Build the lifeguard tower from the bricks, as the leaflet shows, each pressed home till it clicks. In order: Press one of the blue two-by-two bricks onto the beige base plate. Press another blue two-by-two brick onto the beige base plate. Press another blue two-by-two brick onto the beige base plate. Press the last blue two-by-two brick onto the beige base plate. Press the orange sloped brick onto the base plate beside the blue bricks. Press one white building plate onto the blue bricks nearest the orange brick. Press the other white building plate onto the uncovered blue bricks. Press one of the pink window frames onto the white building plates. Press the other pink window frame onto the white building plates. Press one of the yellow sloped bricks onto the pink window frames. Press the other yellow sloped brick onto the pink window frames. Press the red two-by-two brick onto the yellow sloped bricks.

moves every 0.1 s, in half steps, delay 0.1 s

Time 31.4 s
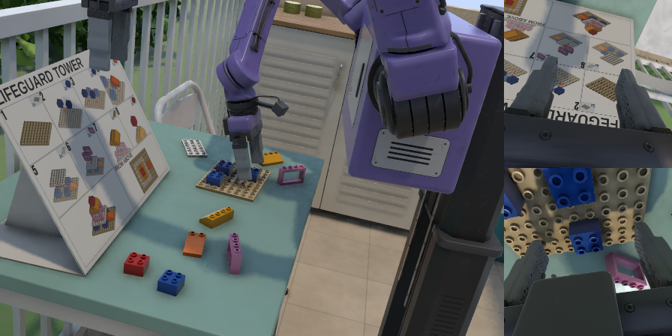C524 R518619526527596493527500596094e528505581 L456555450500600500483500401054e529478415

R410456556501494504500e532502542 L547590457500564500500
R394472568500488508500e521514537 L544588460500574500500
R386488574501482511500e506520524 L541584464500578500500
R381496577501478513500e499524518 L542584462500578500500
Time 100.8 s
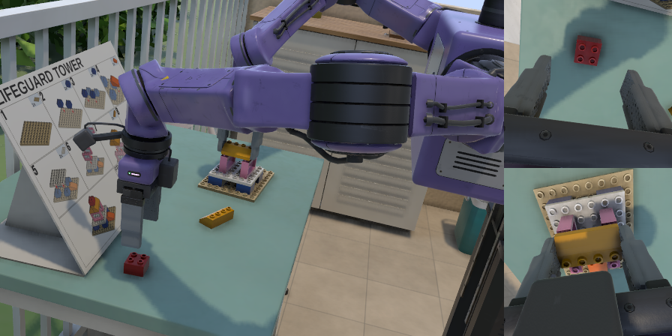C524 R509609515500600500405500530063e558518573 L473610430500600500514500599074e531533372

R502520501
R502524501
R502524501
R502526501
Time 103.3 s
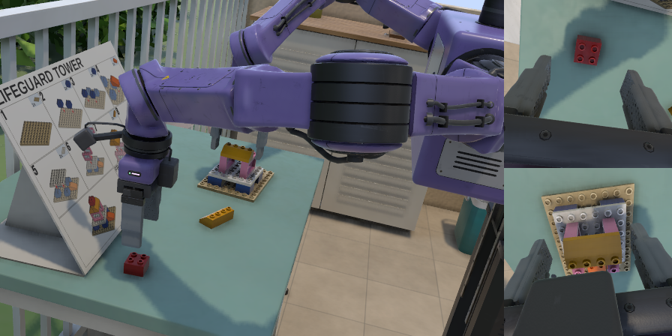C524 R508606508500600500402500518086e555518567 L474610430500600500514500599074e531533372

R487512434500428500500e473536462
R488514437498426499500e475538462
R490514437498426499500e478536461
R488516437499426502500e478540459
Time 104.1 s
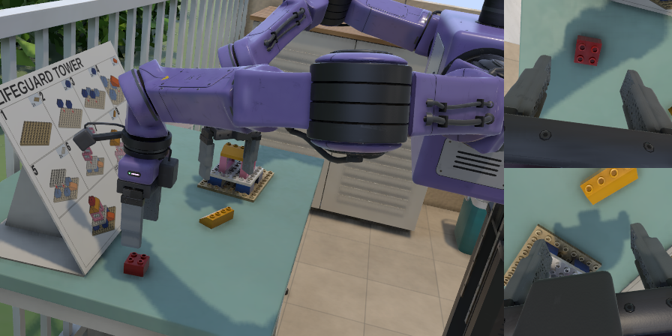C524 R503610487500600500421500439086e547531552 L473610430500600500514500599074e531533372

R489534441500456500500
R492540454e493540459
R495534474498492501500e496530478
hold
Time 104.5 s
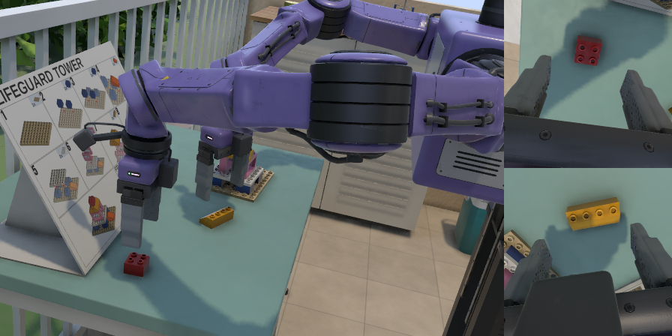C524 R502615477501600501438501422086e545537544 L473610430500600500514500599074e531533372

hold
hold
hold
hold
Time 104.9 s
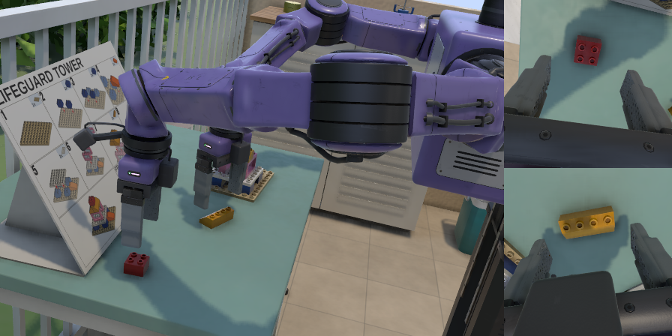C524 R502617476500600500438500421086e545538544 L473610430500600500514500599074e531533372

R500518500
R502536499
R502550499
R502554499
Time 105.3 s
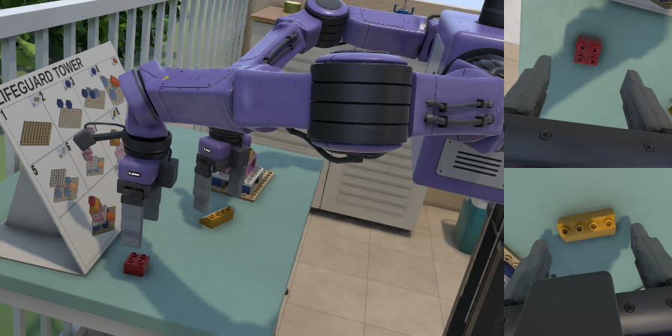C524 R502620476500600500438500421086e545539544 L473610430500600500514500599074e531533372

R500544500
R500534500
R500520500
hold
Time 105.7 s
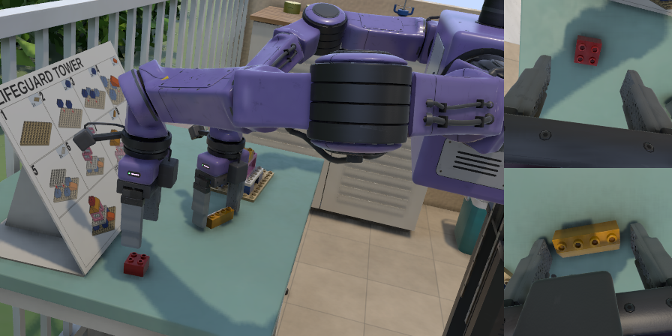C524 R502626476500600500438500421086e545543542 L473610430500600500514500599074e531533372

hold
hold
R500502500500500500460
R500502500500500500460
R500502500500500500460
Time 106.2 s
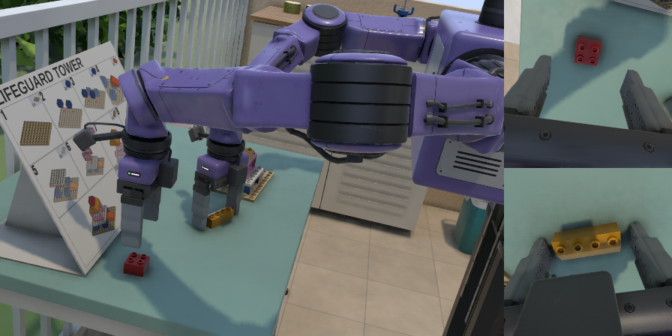C524 R502627476500600500438500421078e545543542 L473610430500600500514500599074e531533372

R500502500500500500490
R500502500500500500490
R500502500500500500490
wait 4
R502480501e500494508
R501456502
R504424516500512500500
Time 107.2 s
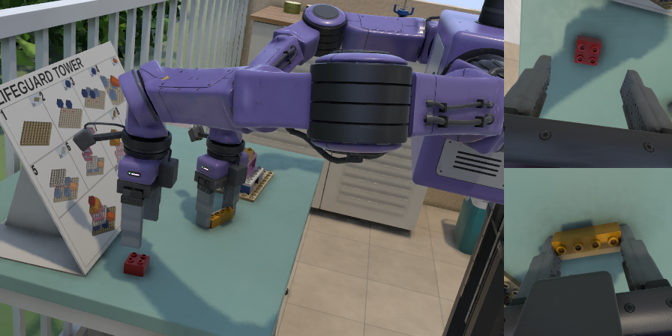C524 R502627476500600500438500421063e545543542 L473610430500600500514500599074e531533372

R506408533500526500500
R511410551500548500500
R513424566501562498500e517430561
R516442579501574498500e521438566
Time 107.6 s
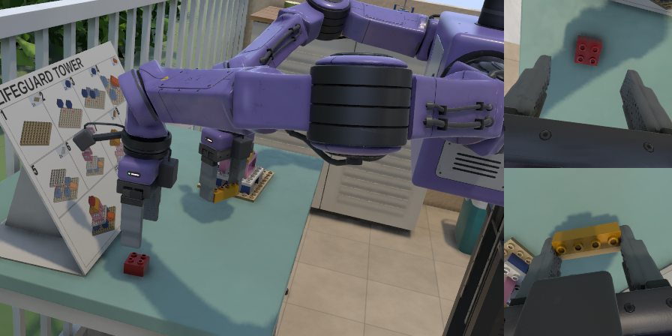C524 R503611481499600499426499432063e547531551 L473610430500600500514500599074e531533372

R518454586501578498500e527444570
R518464592501580498500
R520468593501580498500
R520470595501580498500
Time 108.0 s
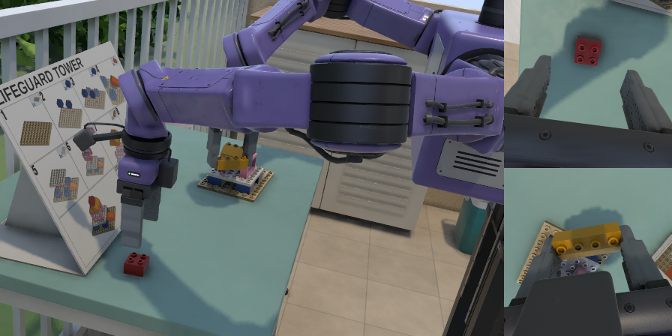C524 R505604493499600500406499465063e550524560 L473610430500600500514500599074e531533372

R520472595501580498500e545450562
R520472599501576498500e549456563
R519476603501570498500e552466566
R519498597502548499500
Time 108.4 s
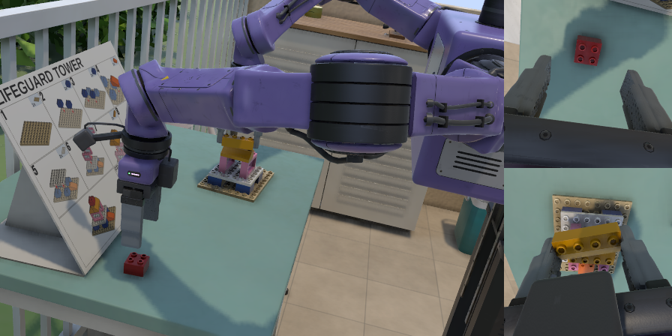C524 R508599509500600500400500509063e558515571 L473610430500600500514500599074e531533372

R516520583502528499500
R512536553
R505536528
R502526509500500500500
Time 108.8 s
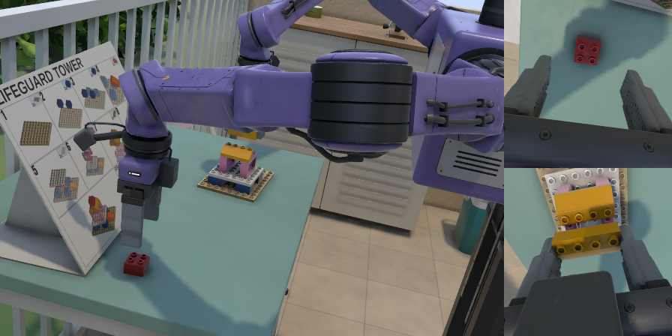C524 R511600523500600500405500530063e564513579 L474610430500600500514500599074e531533372

hold
hold
hold
hold
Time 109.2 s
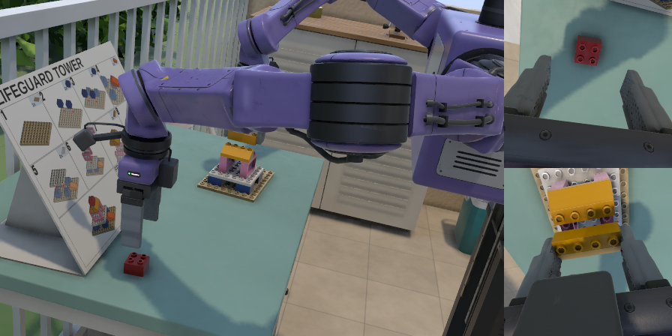C524 R511603524500600500405500530063e564514580 L473610430500600500514500599074e531533372

R501506498
R501510498
R501514498
R500516500
R500516500
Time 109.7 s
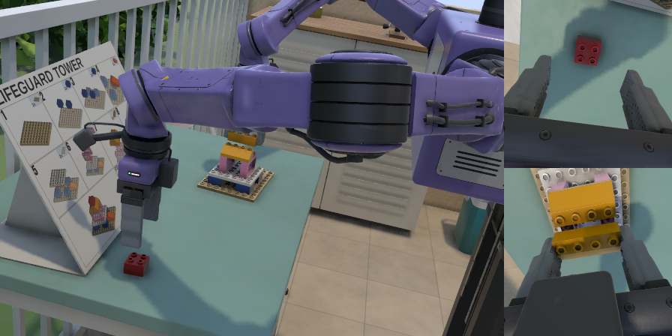C524 R511604524500600500405500530063e564515580 L473610430500600500514500599074e531533372

R501516498
R501514498
R501514498
R498512499
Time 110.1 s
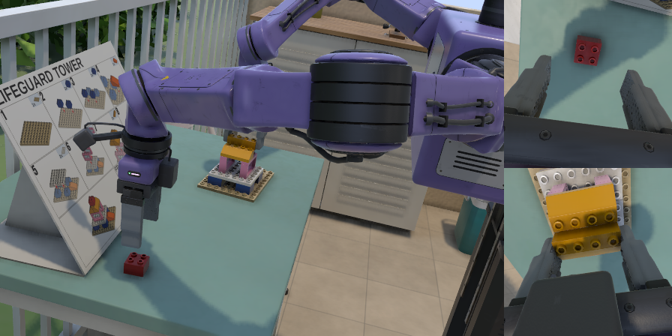C524 R511606523500600500405500530063e563516579 L473610430500600500514500599074e531533372

R498512499
R498512499
R500514500
R500516500e497512503
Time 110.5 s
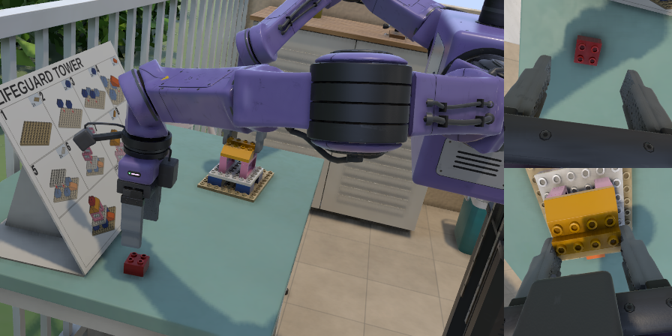C524 R511608523500600500405500530063e562516579 L473610430500600500514500599074e531533372

R500516500
R500516500
R502520501
R502522501
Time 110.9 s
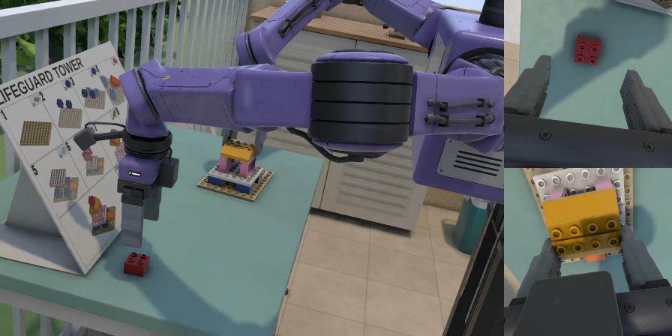C524 R511609523500600500405500530063e562518579 L474610430500600500514500599074e531533372

R502522501
R502528501
R502532501
R498504501500500500500
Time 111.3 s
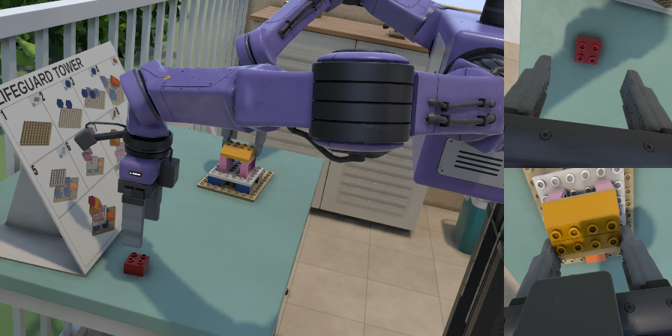C524 R511610523500600500405500530063e562518579 L474610430500600500514500599074e531533373

R500504500
hold
R500504500
hold
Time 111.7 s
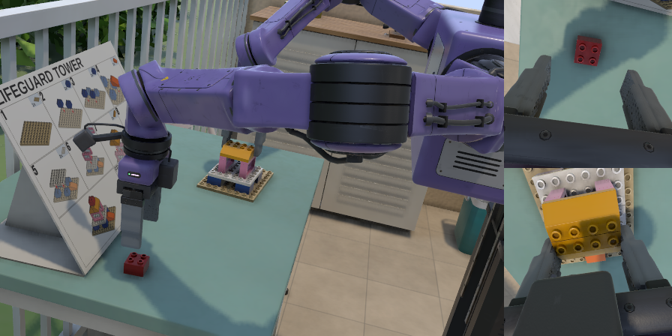C524 R511610523500600500405500530063e562518579 L473610430500600500514500599074e531533372

hold
R502504501500500500511
hold
hold
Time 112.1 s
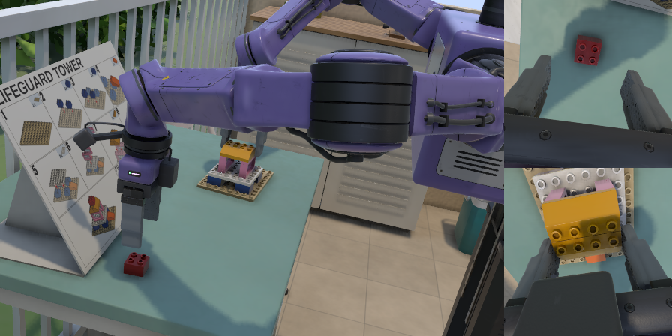C524 R511610523500600500405500530074e562518579 L473610430500600500514500599074e531533372

hold
R500482500 L500516500500500500480
R498462506 L498530499
R490442530 L498540499
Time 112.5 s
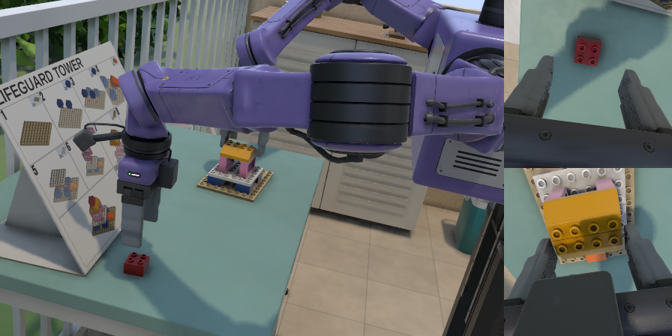C524 R511607523499600500405499530074e562516579 L473612430500600500514500599054e530533373

R484436560e535482532 L498538501
R473442590501500498500e542492545 L499526502
R467454611e543502549
R464468623e540508544
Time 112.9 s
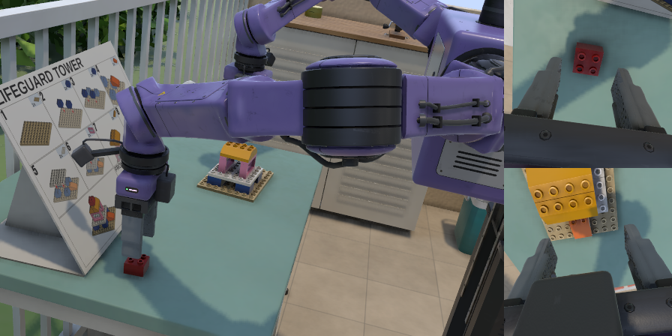C524 R507597536500600500405500530074e569514586 L473616430500600500514500599054e529535374

R464476625e533512538
R464480625e530514533
R463482620e524516527
R469486604
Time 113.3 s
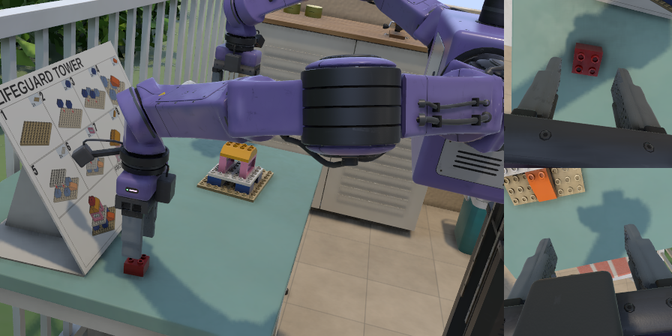C524 R501593556500600500405500530074e574517592 L473617430500600500514500599054e529535374

R476490580
R487496548
hold
hold
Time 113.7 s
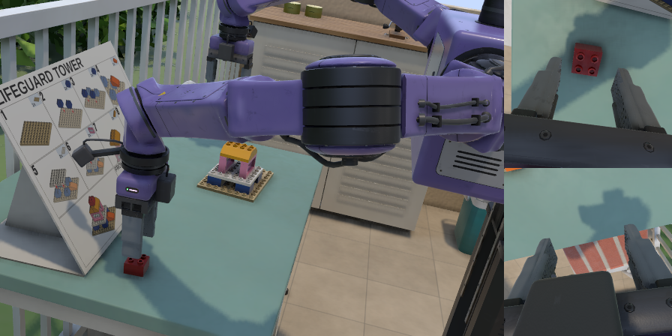C524 R498592567500600500405500530074e575518593 L473616430500600500514500599054e529535374

hold
L501520498
L501536498
L501548498
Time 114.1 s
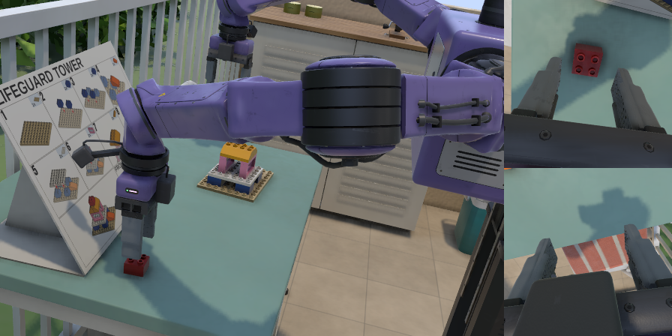C524 R498592567500600500405500530074e575518593 L473619430500600500514500599054e529535374

L500548500
L500540500
L500530500
L500518500
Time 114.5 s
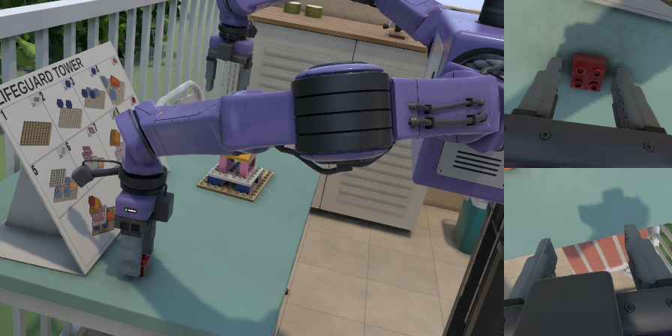C524 R498592567500600500405500530074e575518593 L473625430500600500514500599054e528537375

hold
hold
hold
hold
L500502500500500500460
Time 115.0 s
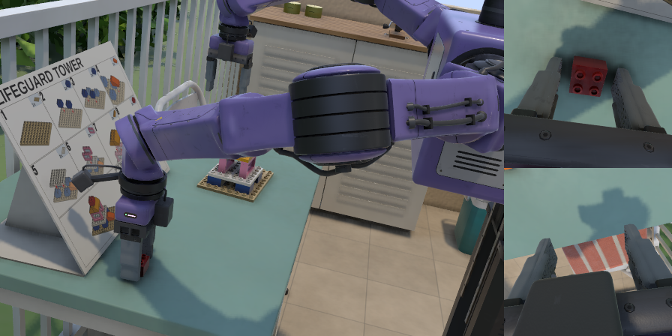C524 R498592567500600500405500530074e575518593 L473626430500600500514500599054e528538376

L500502500500500500460
L500502500500500500464
hold
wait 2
L504484507
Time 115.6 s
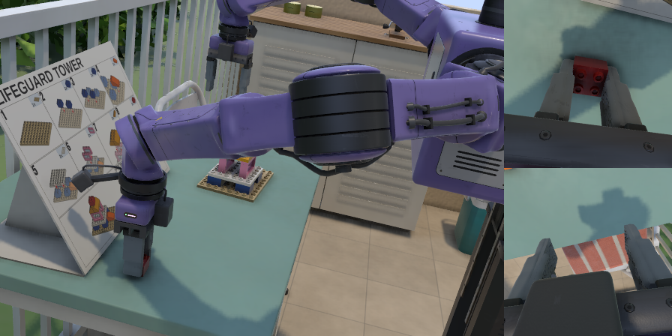C524 R498592567500600500405500530074e575518593 L473626430500600500514500599030e528538376

L509466519
L520452549e496482507
L533450577e485476523
L542454603500502500500e475478539
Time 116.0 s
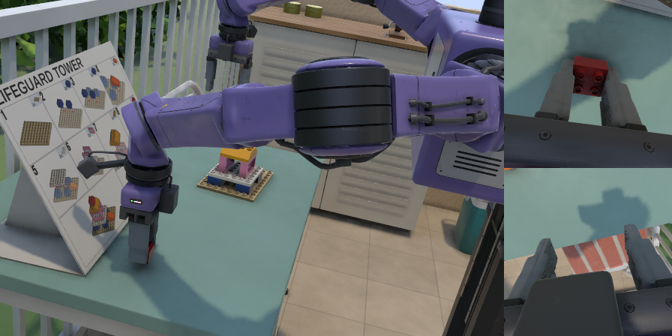C524 R498592567500600500405500530074e575518593 L476620436500600500514500599030e527535377

L547458617500506500500e470474550
L550464621500508500500e467474559
R500502500 L550468621500510500500e464476569
L550468621500508500500e467474574
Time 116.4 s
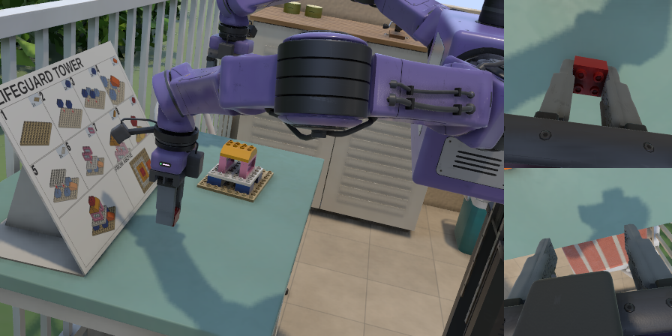C524 R498592567500600500405500530074e575518593 L482614453499600500517500599030e523532383

L551470622501510498500e467478582
L551470622500510500500e472474586
L551468622500510500500e475476591
L551468622500510500500e480478594
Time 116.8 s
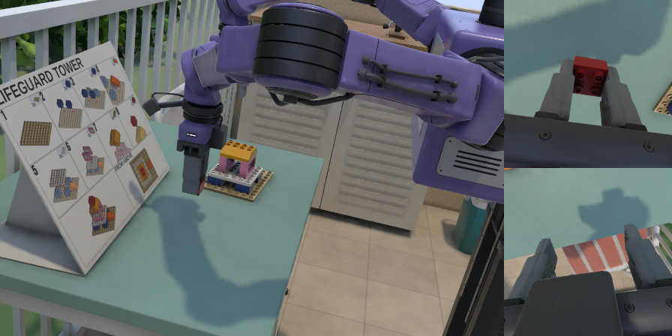C524 R498592567500600500405500530074e575518593 L492608476500600499523501597030e517527400

L550470621500510500500
L549470623502510499500
L550470621502508501500
L551468622502506501500e502486604
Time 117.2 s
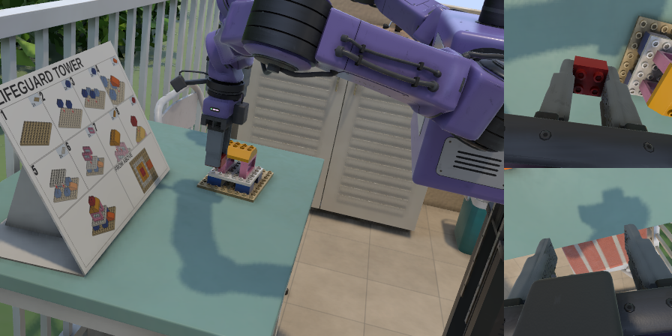C524 R498592567500600500405500530074e575518593 L499603493500600499528501596030e515524413

L550472620e508490606
L546480610e510500598
L539494594
L526508563
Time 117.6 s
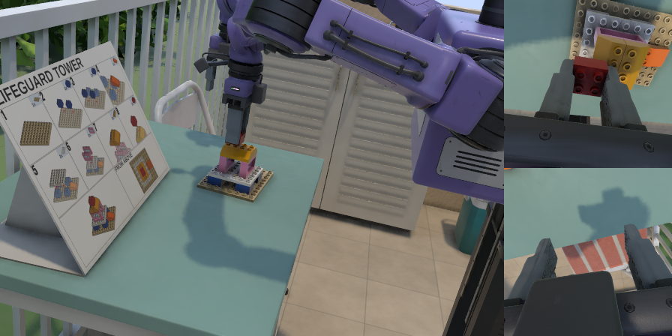C524 R498592567500600500405500530074e575518593 L507598513500600499530501596030e516522430

L513518535
L505518512
hold
hold
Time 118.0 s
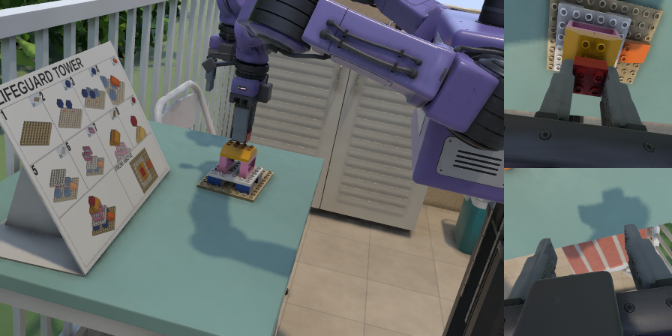C524 R498592567500600500405500530074e575518593 L510600519500600500530500596030e517524438

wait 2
L500502500500502500500
L499506502
L499508502
L501512502
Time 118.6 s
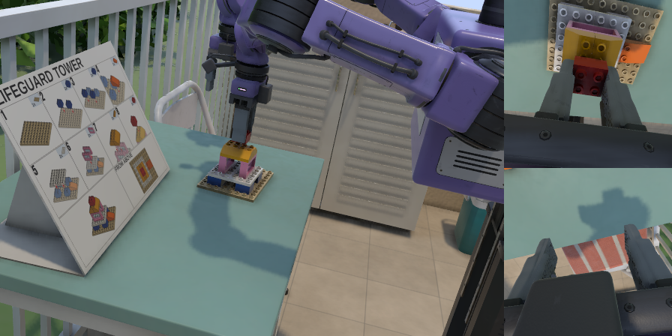C524 R498592567500600500405500530074e575518593 L510601519500600500530500595030e517524438

L502514501
L502514499
L501514498
L501514498
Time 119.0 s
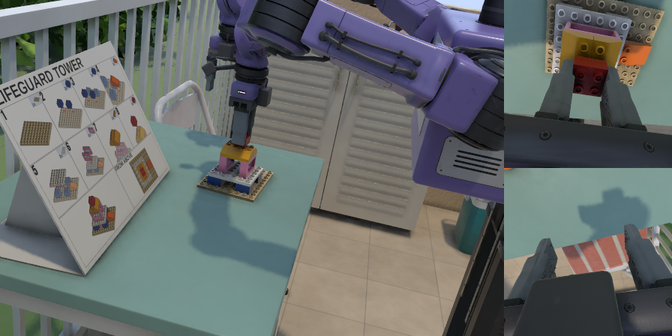C524 R498592567500600500405500530074e575518593 L510603519500600500530500595030e517525439

L500516500
L500520500
L500526500
L500530500
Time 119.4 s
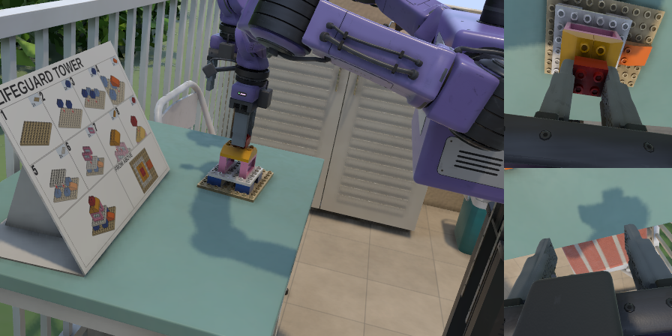C524 R498591567500600500405500530074e575518593 L510603519499600501530500595030e517525439

L500534500
L498504501
L498500501
hold
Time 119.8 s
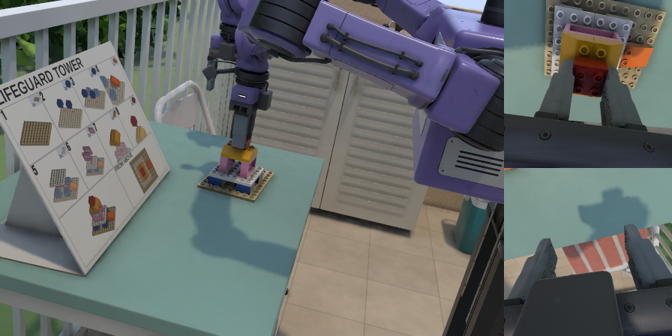C524 R498592567500600500405500530074e575518593 L510604519500600500531500595031e517526439

L498496501
hold
hold
L500498500500500500511
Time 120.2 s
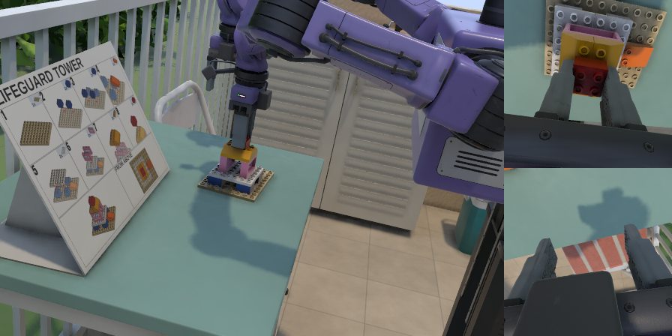C524 R498592567500600500405500530074e575518593 L510604520500600500530500595031e517525439

hold
hold
L501502498
hold
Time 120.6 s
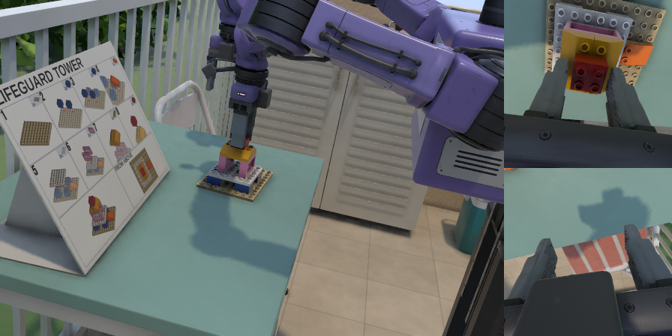C524 R498591567500600500405500530074e575518593 L510603519500600500531500595042e517525439

hold
hold
L504482493
L507464481
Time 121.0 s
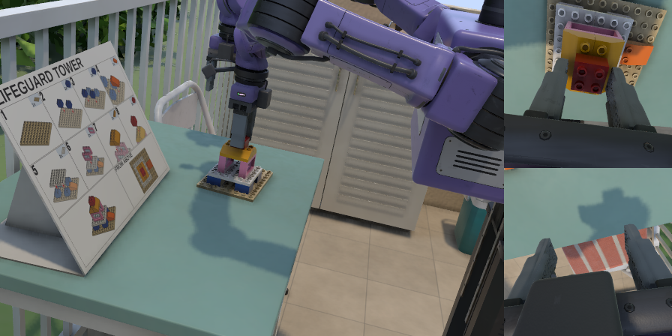C524 R498592567500600500405500530074e575518593 L510603519500600500530500595042e517525439

L515442452
L525434424e499450419
L534432399
L539436388
